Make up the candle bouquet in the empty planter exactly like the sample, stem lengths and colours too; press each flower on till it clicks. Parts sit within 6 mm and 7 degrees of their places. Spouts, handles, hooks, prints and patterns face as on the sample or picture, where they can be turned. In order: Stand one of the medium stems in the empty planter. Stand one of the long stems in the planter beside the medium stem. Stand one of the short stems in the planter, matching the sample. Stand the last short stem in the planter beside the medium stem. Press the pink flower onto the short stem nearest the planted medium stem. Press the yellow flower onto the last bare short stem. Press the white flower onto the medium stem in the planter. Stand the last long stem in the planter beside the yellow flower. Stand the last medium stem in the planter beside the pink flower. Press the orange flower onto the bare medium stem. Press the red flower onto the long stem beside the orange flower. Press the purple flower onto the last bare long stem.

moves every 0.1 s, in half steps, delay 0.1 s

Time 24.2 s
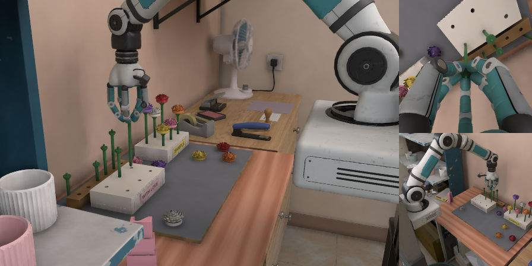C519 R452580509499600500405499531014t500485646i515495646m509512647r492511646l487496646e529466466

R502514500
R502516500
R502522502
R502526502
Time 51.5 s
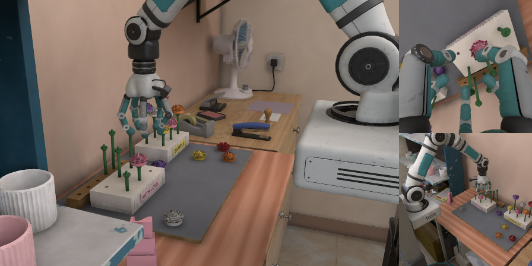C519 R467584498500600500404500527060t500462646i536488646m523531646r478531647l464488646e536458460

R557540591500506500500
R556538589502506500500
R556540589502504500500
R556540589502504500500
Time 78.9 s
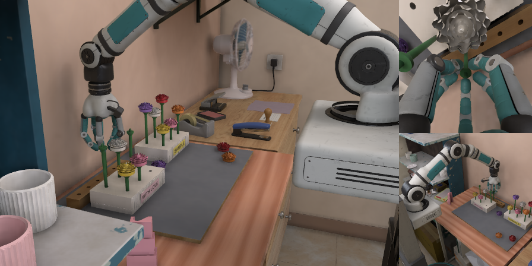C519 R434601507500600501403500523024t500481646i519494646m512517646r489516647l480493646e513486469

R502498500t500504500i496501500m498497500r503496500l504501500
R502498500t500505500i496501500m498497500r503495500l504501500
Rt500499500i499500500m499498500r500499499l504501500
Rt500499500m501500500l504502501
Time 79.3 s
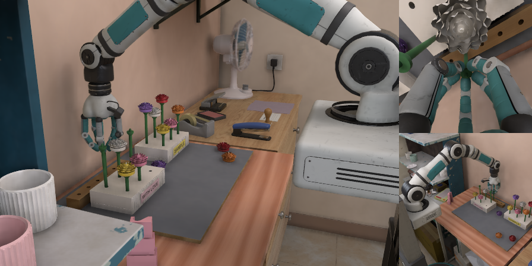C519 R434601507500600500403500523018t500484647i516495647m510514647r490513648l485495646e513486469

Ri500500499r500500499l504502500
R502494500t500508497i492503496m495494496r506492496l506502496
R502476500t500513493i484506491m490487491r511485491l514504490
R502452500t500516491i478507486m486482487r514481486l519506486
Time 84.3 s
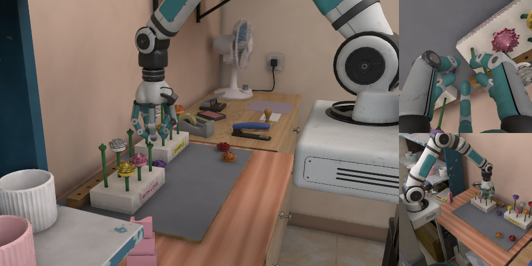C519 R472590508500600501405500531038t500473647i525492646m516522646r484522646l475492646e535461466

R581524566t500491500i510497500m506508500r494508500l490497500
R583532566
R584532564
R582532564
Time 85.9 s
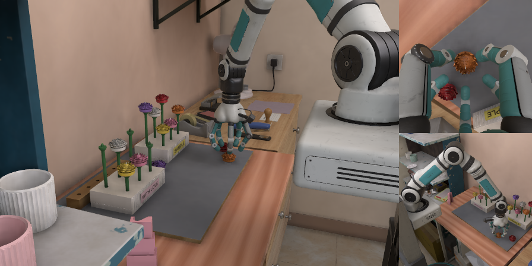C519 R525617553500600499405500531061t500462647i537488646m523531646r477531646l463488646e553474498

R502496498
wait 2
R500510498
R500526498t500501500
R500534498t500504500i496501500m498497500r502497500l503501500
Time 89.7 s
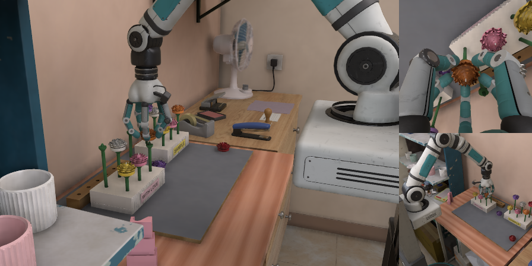C519 R466590504500600500405500531044t500472646i528491646m518525646r482524646l471491646e534462464

R504502501
R506506501
R506508501
R504510501
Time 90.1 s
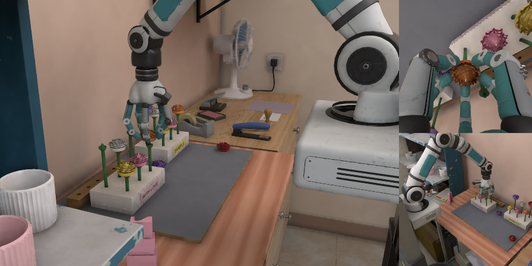C519 R466590504500600500405500531044t500472646i528491646m518525646r482524646l471491646e533462465

R504510501
R504512501
R502512498
R502512498
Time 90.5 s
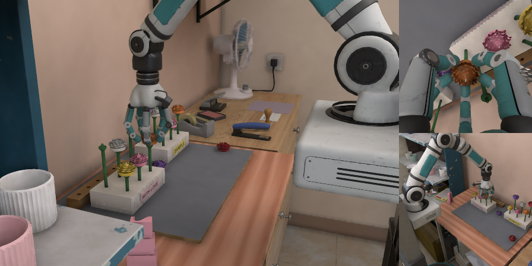C519 R467593504500600500405500531044t500472646i528491646m518525646r482524646l471491646e533463465

R502512498t500512495i488504495m492488494l511503496
R504514499
hold
hold
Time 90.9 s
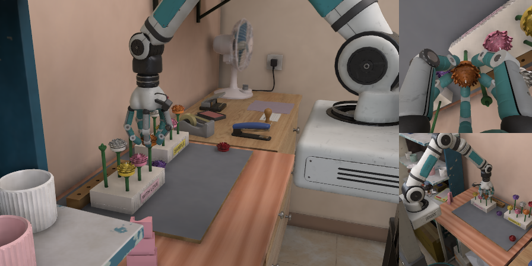C519 R466595504500600500405500531042t500472646i527491646m518524646r483524646l472491645e532464466

hold
R506502501500500498500t500507497i494502498m495493497r505492497l507501498
R508496502503500495500t500502499i498501499m499498499r501498499l502500499
Rt500499500i501500500m500501500r500501500l499500500
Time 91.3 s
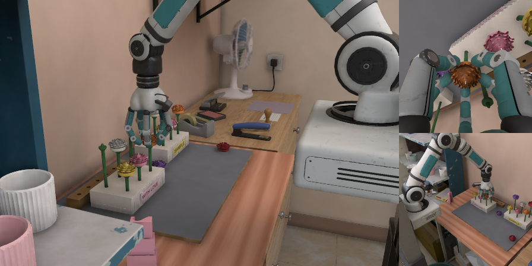C519 R467595504502600501405501531043t500472646i527491646m518524645r482524646l471491646e532464466

hold
Rt500499500i501500500m500501500r500501500
Rm501501500l500500499
Rt500497500i504499500m502503500r498503500l497499500
R502494500t500493500i506498500m504505500r497504500l493497500
R502478500r497504500
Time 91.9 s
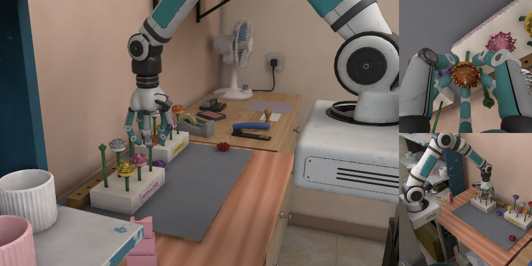C519 R467595504503600502405502531048t500470646i529491646m519526646r481526647l470490646e532464465

R503458503i504498501m502502501l497499501
R514442518500504502500m500500501
R531440536498506502500t500498500i502499500m500501500r499501500
R548472558498506500500m500501500r499501500l499500500
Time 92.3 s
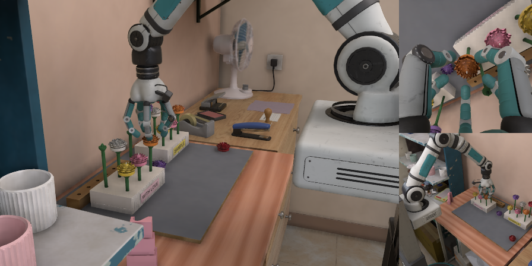C519 R468587505502600502405501532058t500464646i535489647m522530647r478530647l464488647e535461464

R559508573500504500500l499500500
R564530580500504500500i501500500
R564532580500506500500
R564534580
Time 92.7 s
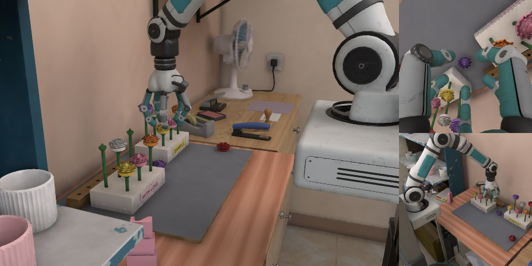C519 R479586520502600501407501536060t500462646i536488646m522531646r478531647l463488647e540460470

R564532580502504502500
R564534578502504502500
R564532578500506500500
R562532578500506500500
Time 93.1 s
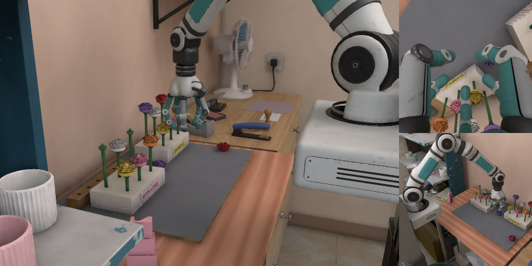C519 R492594537501600500408501539061t500462646i536488646m522531646r478531647l463488647e543464480

R562532578502504500500
R562532578502504500500
R565532576502506500500
R565532576
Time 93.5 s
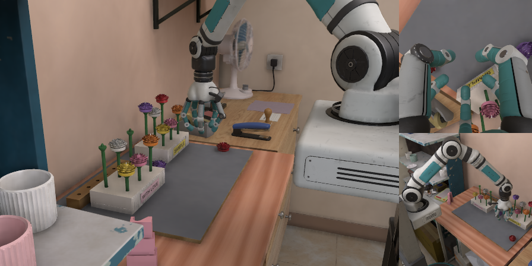C519 R505601555501600500409501542061t500462646i536488646m522531646r478531647l463488647e546471491

R563534576500504500500
R556540570500504500500
R548544560502504500500
R532542538502504500500
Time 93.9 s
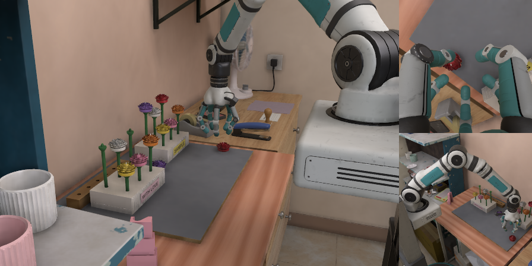C519 R517609571500600499411501545061t500462646i536488646m522531646r478531647l463488647e551480502

R517536516
R505520503502502500500
hold
hold
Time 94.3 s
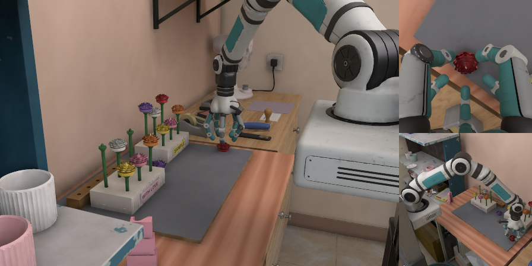C519 R522617577500600500412500547061t500462646i536488646m522531646r478531647l463488647e552487507

hold
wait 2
R499498496
hold
hold
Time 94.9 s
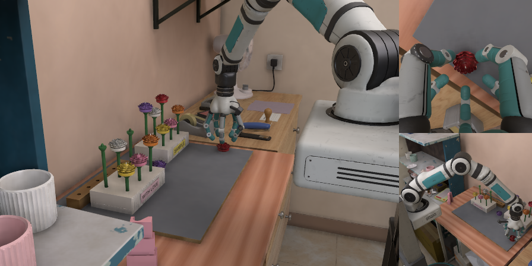C519 R521617577500600500412500547061t500462646i536488646m522531646r478531647l463488647e552487507

hold
R503514497
R503530497t500501500i499500500m499499500r501499500l502500500
R501538496t500504500i496501500m498496500r503496500l505501500
R500530498500500500500
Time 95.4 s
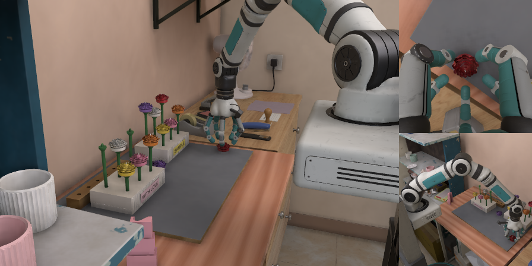C519 R522620577500600500412500547060t500462646i536488646m522531646r478531647l464488647e552489508

R501518496t500504500i496501500m498496500r503496500l505502500
R502504498t500504500i496501500m497496500r503496500l505502500
Rt500504500i496501500r503496500l505502500
Rt500504500i496502500m497496500r503496500l505502500
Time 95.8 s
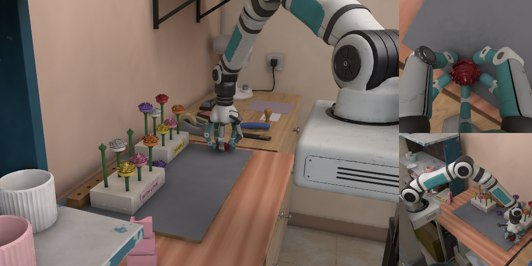C519 R521625577500600500412500547049t500467646i531490646m519526646r481526647l469490647e551492509

Rt500504500i501500500m499500500r500499500l501500500
Rt500502499i496502498m497496498r503495497l506502497
Rt500506497i490503496m494491496r507491495l511504495
R499496496t500509496i485505494m491487494r509487493l515505493
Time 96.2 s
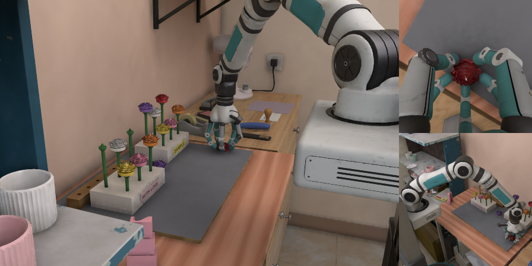C519 R522625577500600500412500547045t500470647i530490646m518525647r482524647l472491647e551492509

R495478493m491489494r508488494
R489460485500502500500l513505494
R471446467i487505495
R452444450500502500500m493489495
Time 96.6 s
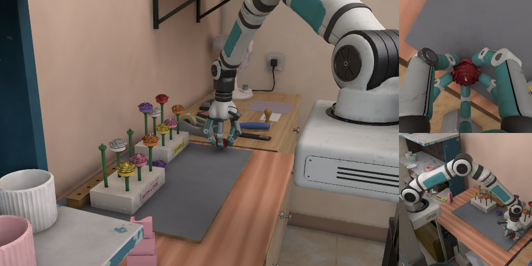C519 R520620575500600500412500548043t500470646i529490646m517524646r483524646l472491646e551489508

R437444436500502500500
R434448431
R432452431500502500500
R432454431
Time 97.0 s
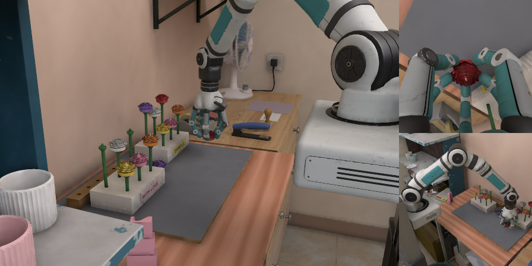C519 R506609561500600500413500549043t500470646i529490646m518524646r483524646l472491646e546479498

R432454429
R432454429498502500500
R430454429
R430456429500502502500
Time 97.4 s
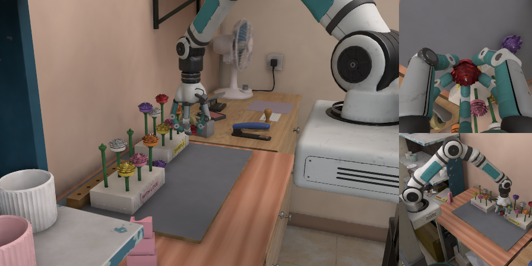C519 R492599546501600500414501550043t500470646i529490646m518524646r483524646l472491646e541471488

R432454429500504502500
R432454431
R432456431
R432456431500502500500
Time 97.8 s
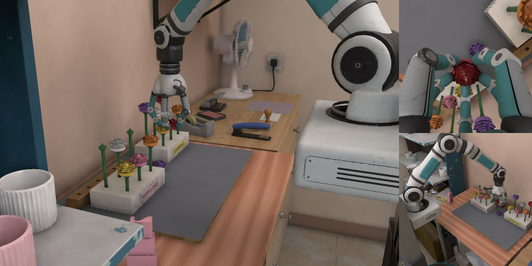C519 R477590531500600500415500552043t500470646i529490646m518524646r483524646l472491646e538466478

R432456431
R430458431
R434466431498502502500
R439476437
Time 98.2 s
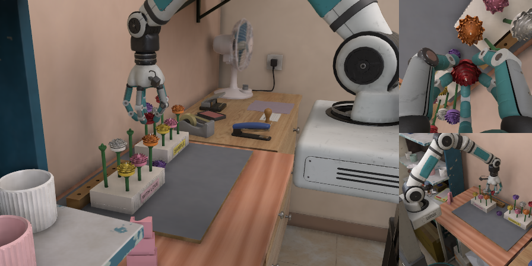C519 R462581516500600501415500553043t500470646i529490646m518524646r483524646l472491646e534464469

R453494452498502500500
R470508471500502500500
R489510487
hold
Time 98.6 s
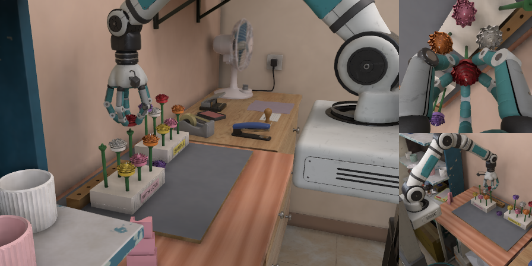C519 R452581507501600500416500554043t500470646i529490646m518524646r483524646l472491646e529465465

hold
R504498501r508490495l512506494
hold
hold
